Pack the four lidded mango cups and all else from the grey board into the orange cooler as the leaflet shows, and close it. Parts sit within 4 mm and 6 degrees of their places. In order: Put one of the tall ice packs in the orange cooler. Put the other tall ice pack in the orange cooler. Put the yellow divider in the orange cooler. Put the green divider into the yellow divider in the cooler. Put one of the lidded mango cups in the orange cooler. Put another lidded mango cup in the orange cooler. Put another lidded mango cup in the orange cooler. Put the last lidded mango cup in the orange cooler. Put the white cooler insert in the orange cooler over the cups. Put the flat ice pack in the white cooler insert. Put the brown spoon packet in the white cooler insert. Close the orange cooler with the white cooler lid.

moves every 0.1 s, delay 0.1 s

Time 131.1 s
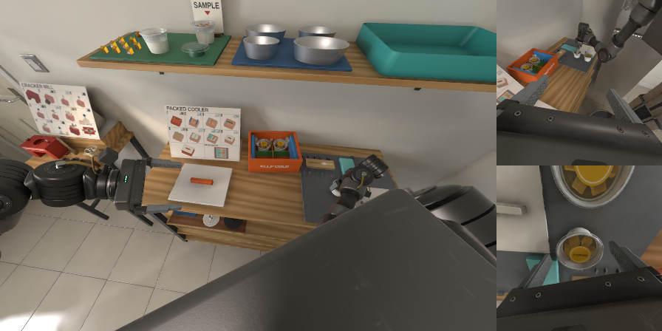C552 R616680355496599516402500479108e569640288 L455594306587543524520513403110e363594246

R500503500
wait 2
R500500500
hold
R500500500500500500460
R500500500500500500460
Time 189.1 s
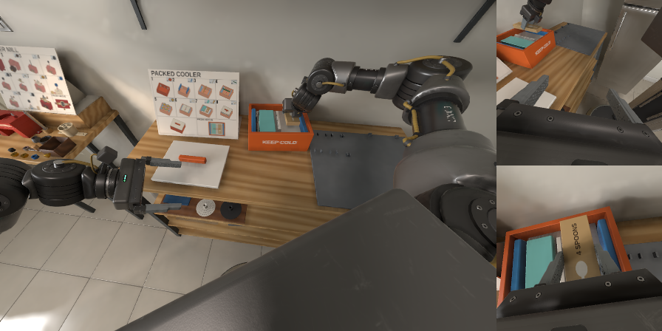C552 R548615417501573569600499499056e602547345 L455593306587543524520513403110e363594247

hold
hold
R500500500
hold
hold
hold
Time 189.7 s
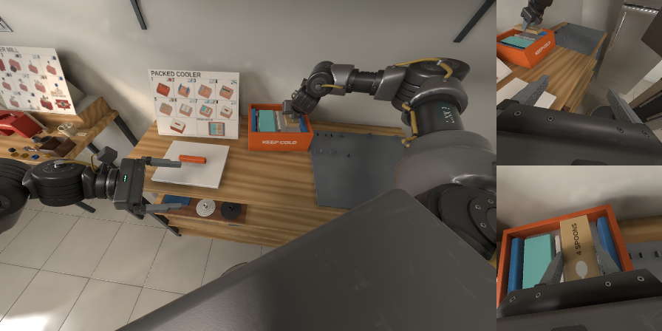C552 R548616417501572569600500499056e602548345 L455593306587543524520513403110e363594247

R500502499
R501505498501500500500
R501509498
R501511499
R500513500
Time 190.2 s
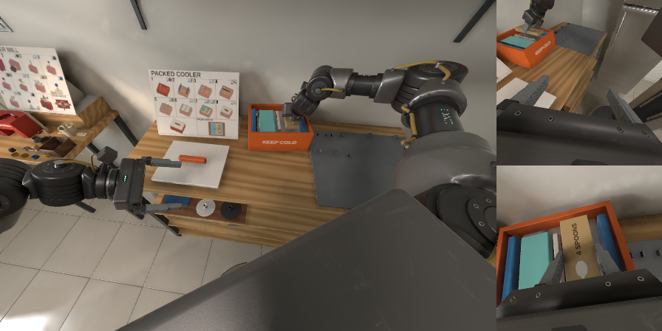C552 R549619417501572569600500499056e603549345 L455593306587543524520513403110e363594247

R499515500
R499514499
R500511500500500500510
R501506500500500500509
hold
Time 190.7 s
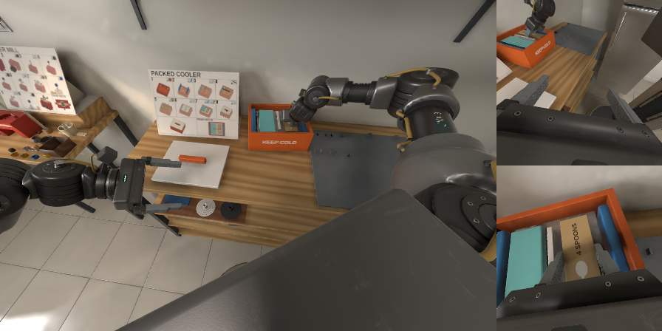C552 R549626417501572569600500499064e602553345 L455593306587543524520513403110e363594247

R500500499
hold
hold
hold
R500499500500500500496
hold
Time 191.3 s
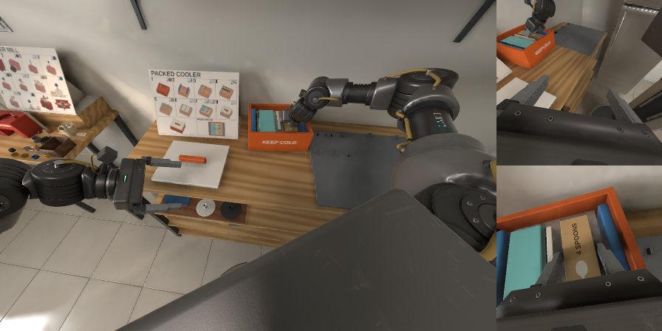C552 R549626417501572569600500499061e602553345 L455593306587543524520513403110e363594247

R500500500500500500496
hold
R500500500500500500496
hold
R500500500500500500496
R500500500500500500505
hold
R500499501
hold
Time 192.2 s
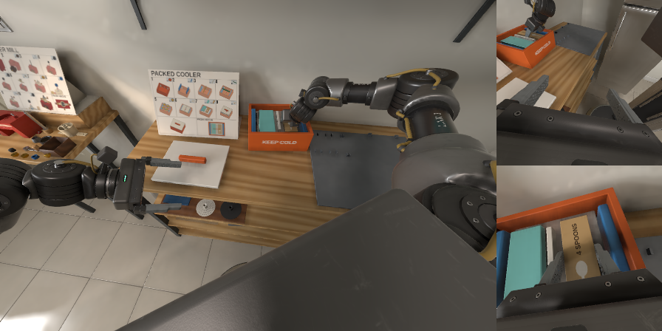C552 R549625417501572569600500499056e602553345 L455593306587543524520513403110e363594247

R500500502
R500500501500500500510
R500500500500500500509
hold
R500500500
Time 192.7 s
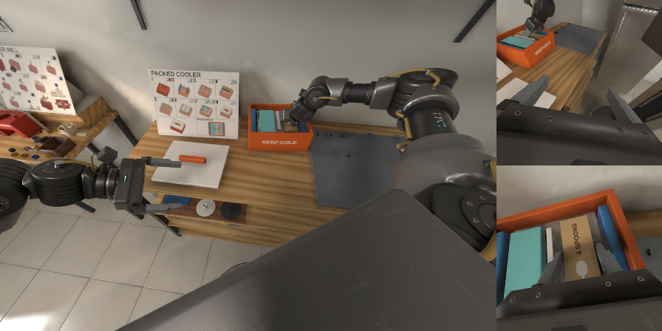C552 R549625417501572569600500499065e602553345 L455593306587543524520513403110e363594247

hold
hold
R499490494
R496479488500499500500
R484475484500494500500
R471479481500489500496e498489502
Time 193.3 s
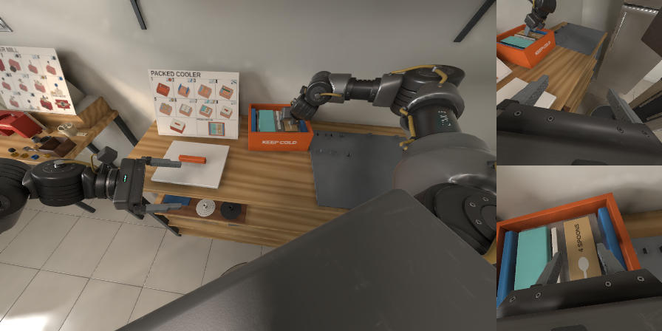C552 R546619413498572570600500502065e603550344 L455593306587543524520513403110e363594247

R460483480500485500500e494491504
R454488480500482500496e492494505
R452492480500481500496e489495505
R452493479500481501500
R452494479500481501496
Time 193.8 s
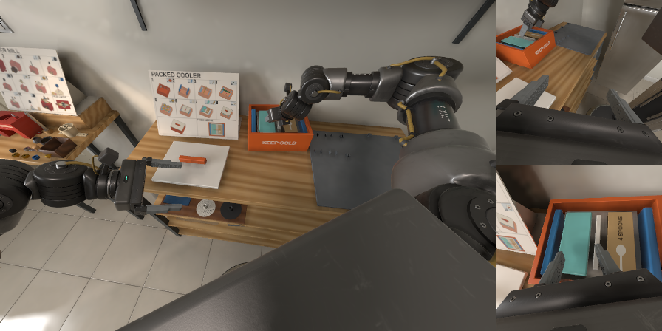C552 R522613402477572566594500533057e598547347 L455594306587543524520513403110e363594247

R451496479500480500500
R452498478500480500500
R452500477500480501500
R453501478500481501500e482503507
R453503479500481501500e479502507
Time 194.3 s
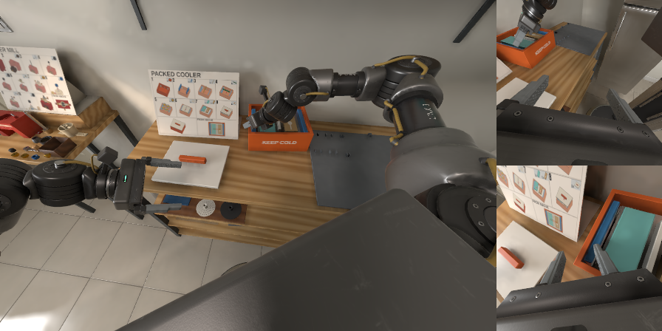C552 R497612391455571554576500564053e589549351 L455594306587543524520513403110e363594246

R452505478500481500500
R453507477500481500500
R453508477500480501500
R454510477500481501500
R455511477500481501500
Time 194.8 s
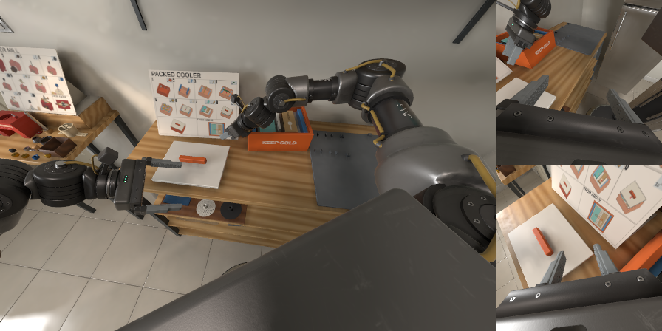C552 R471616378439571534549500587053e575553355 L455594306587543524520513403110e363594246

R455512477500481500500e468509505
R455515477500481500500e466508504
R457516479500482501500e465510502
R464517483500486501500
R472516488500490500500
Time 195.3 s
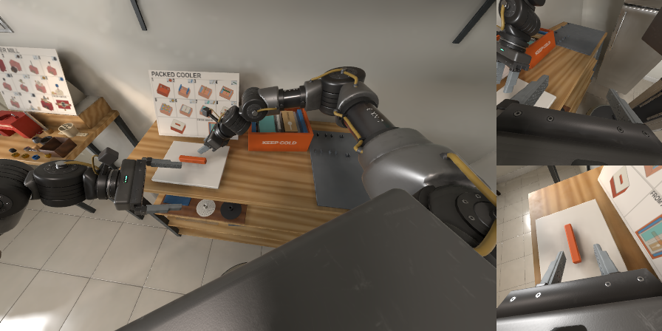C552 R449624367431571513519500598053e557558356 L455594306587543524520513403110e363594246

R482514493500494500500
R491510498
R496506500
R498503500
hold
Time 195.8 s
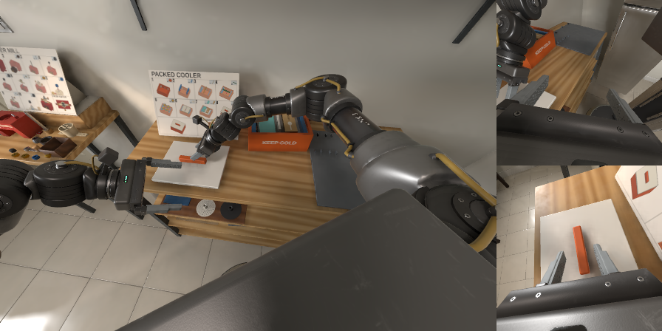C552 R443629366430571509513500599053e551562356 L455594306587543524520513403110e363594246

hold
hold
R496508501
R491517501501500500500
R488522501
R487520502
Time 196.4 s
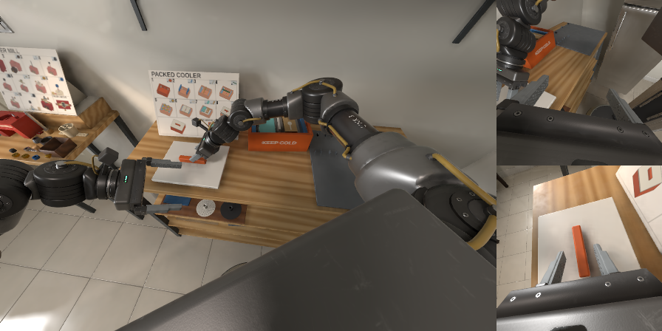C552 R440634366430571510513500599053e547566355 L455594306587543524520513403110e363594246

R490516501
R493512501
R496507501
R498504500
hold
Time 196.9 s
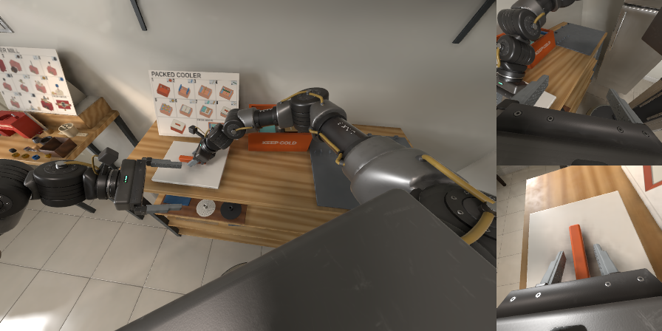C552 R436641367430571510513500599053e543570354 L455594306587543524520513403110e363594246

hold
hold
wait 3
R501499501
hold
R500500500
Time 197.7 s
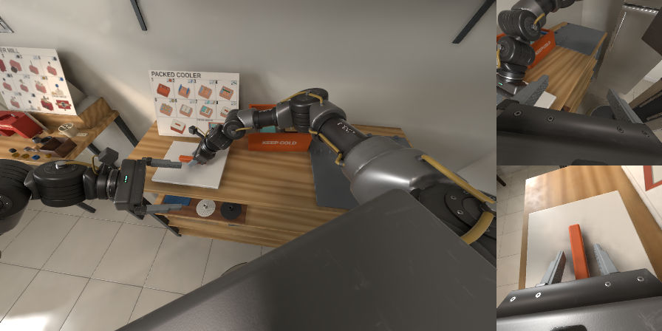C552 R436641367430571510513500599053e543570354 L455594306587543524520513403110e363594246

hold
R500500500500500500460
R500500500500500500460
R500500500500500500460
R500500500500500500460
R500500500500500500466
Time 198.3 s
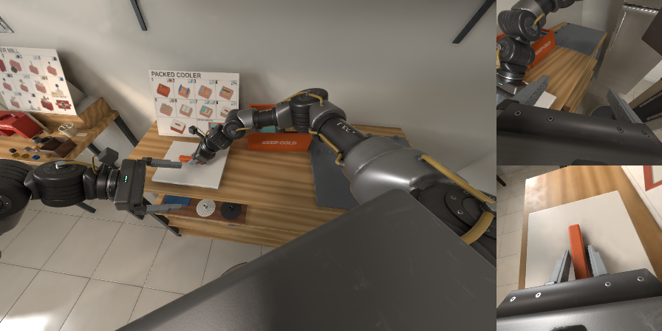C552 R436641367430571510513500599021e543570354 L455594306587543524520513403110e363594246

hold
R500498500
R500491500
R501482499
R505474496500501501500
R511472490500502501500
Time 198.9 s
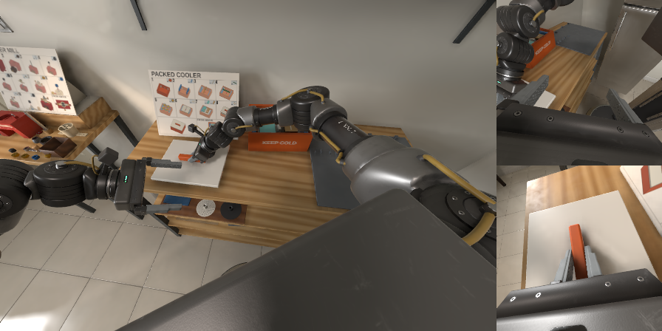C552 R436636366430571510514500599021e545566354 L455594306587543524520513403110e363594246

R520472484500504501500
R529475477500506500500
R535475475500506500500e531481503
R539474475499506500500
R543473478499506500500
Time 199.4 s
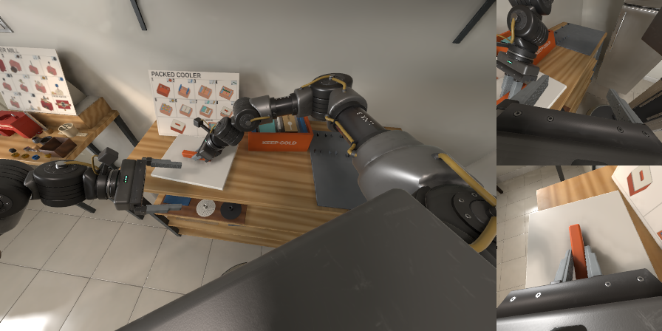C552 R450623357431570517523499597021e560557356 L455594306587543524520513403110e363594246

R546474481500506500500
R547475487500505500500
R549476494499504500500
R550478502
R551481509500501500500e556487483
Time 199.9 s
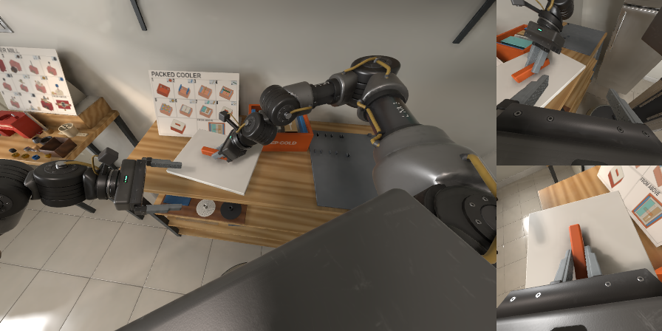C552 R475610350433570523532500595021e583548353 L455594306587543524520513403110e363594246

R550484518500500500500e557490478
R547487525500498500500e553495475
R544490531500497500500e547499474
R542493535500496500500
R538495539500496500500
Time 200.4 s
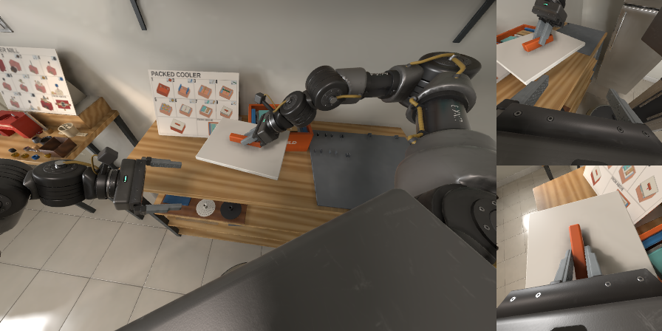C552 R500602362432571520529500596021e610545340 L455593306587543524520513403110e363594247

R535497541500495500500
R532498543501494500500
R530500545501494500500
R529502546500494500500
R527503546500494500500e487495508
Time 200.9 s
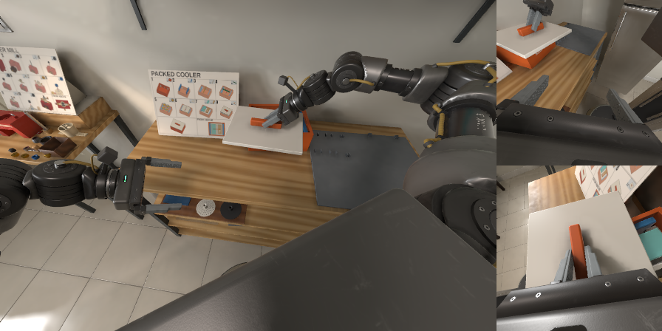C552 R518601384430571512518500598021e614546337 L455593306587543524520513403110e363594247

R525503547501494500500
R523503546501494500500
R520504542500494500500
R516504537500495499500
R512507528501496499500
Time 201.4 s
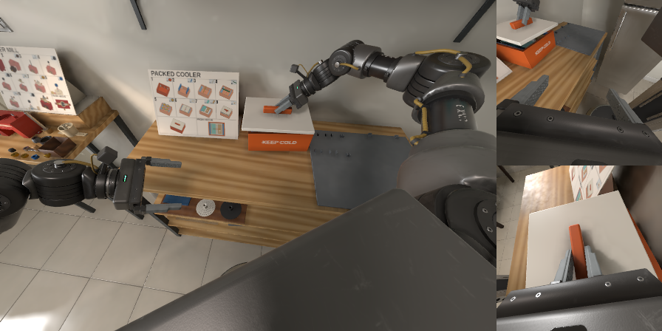C552 R530604408429570503505501600021e600543346 L455593306587543524520513403110e363594247

R508510519501497499500
R504512510
R502510505
R501507501
R500503500
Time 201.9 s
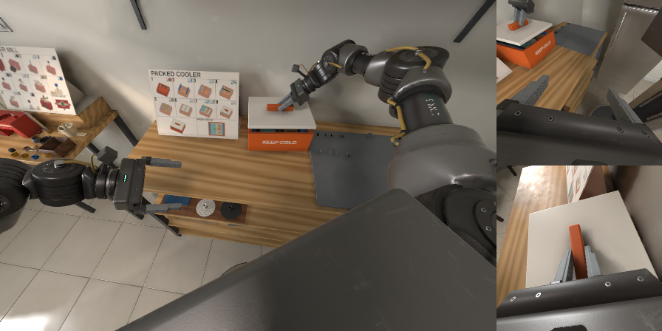C552 R533609416429571501501500600021e592545349 L455593306587543524520513403110e363594246

hold
R500499499
hold
hold
R500501499
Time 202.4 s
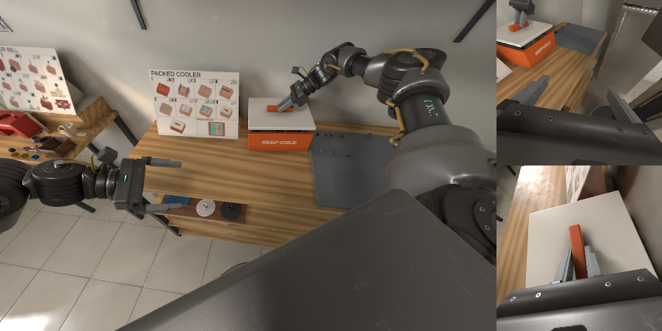C552 R533610415429571501501500600021e592545349 L455593306587543524520513403110e363594247

R500504498
R500507499
R500509499
R500509499
R500509499501500500520
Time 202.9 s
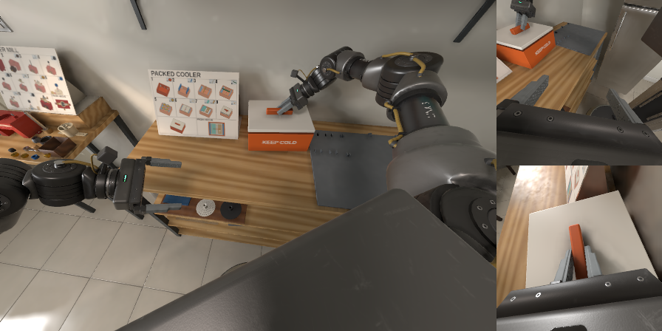C552 R533614415430571501501500600021e592547349 L455593306587543524520513403110e363594247

R500504500
hold
hold
R500501500
hold
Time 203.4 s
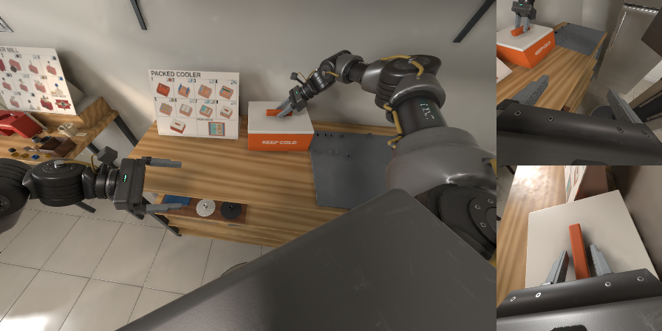C552 R533615415429571501501499600041e593548349 L455593306587543524520513403110e363594247

hold
hold
R505489499
R512477498
R519469493
R524467485
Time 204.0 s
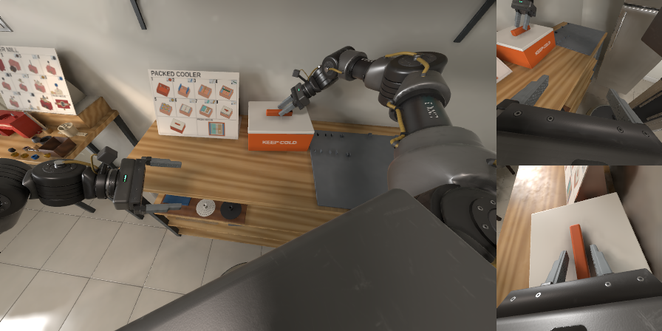C552 R537609415429571502501499600041e597543347 L455593306587543524520513403110e363594246

R527469476
R527474470
R525480471
R519485476
R510492486
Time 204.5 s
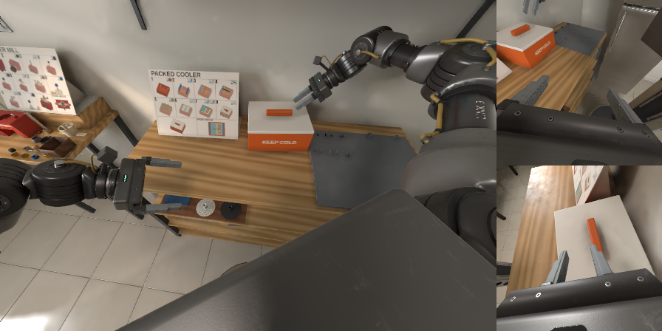C552 R550595402429571502502499600041e615538336 L455593306587543524520513403110e362594247

hold
hold
hold
hold
R500499499
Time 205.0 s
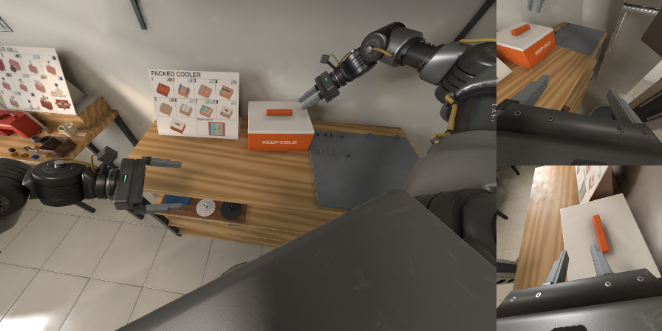C552 R552594400429571501501499600041e616538335 L455593306587543524520513403110e363594247

hold
hold
hold
hold
hold
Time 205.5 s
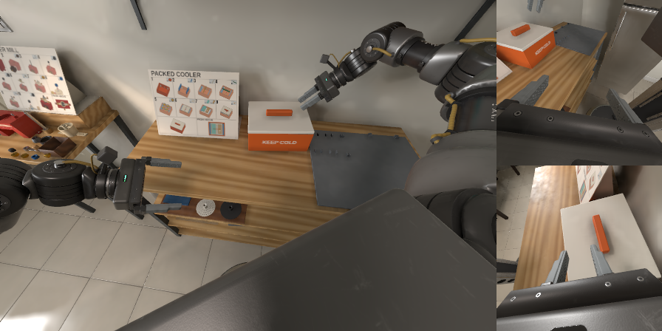C552 R551594400429571501501499600041e616538335 L455593306587543524520513403110e363594247

hold
hold
R500500500
hold
hold
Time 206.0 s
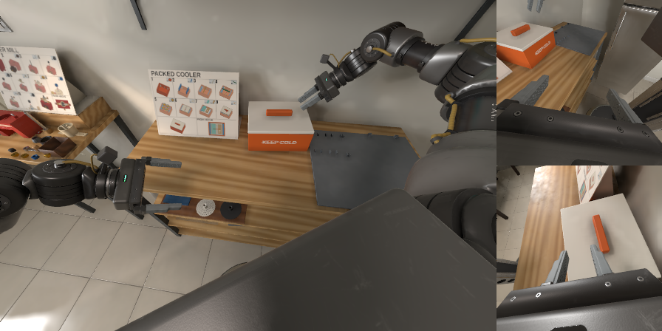C552 R551594400429571501501499600041e616538335 L455593306587543524520513403110e363594247

done
